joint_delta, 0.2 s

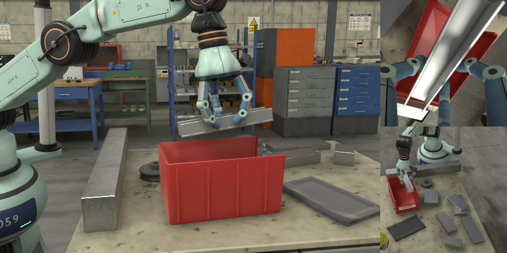R joints -19 47 28 -3 89 59, 641 216 183, 15 5 -99, 75 -65 8, 42, tips 0 -37 147, 21 13 145, -21 14 145. Torso joints 269. Camera 1012 -357 325, -61 76 -22, 78 63 -1

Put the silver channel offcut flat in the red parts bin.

R509493515497461491485t500514496i500492499m500491498
